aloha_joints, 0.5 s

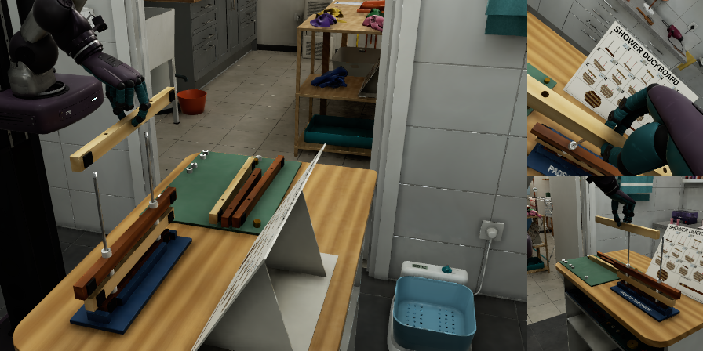R joints -14 38 -78 108 84 67 -96, 464 -249 316, 5 0 -100, 100 2 5, 13, tips 15 32 124, 23 60 125, 7 60 125, -10 42 56, -22 41 51. Torso joints 752. Base. Camera 1011 -1160 689, -26 86 -44, 96 28 0
[-0.249, 0.670, -1.366, 1.877, 1.460, 1.172, -1.670, 0.14, 0.015, 0.032, 0.124, 0.023, 0.060, 0.125, 0.007, 0.060, 0.125, -0.010, 0.042, 0.056, -0.022, 0.041, 0.051, 0.752, 0.000, 0.000, 0.000]

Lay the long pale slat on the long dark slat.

[0.095, 0.810, -1.234, 1.527, 1.494, 1.304, -1.582, 0.00, 0.016, 0.048, 0.119, 0.022, 0.053, 0.123, 0.006, 0.052, 0.122, -0.011, 0.042, 0.056, -0.021, 0.041, 0.052, 0.753, 0.000, 0.000, 0.000]
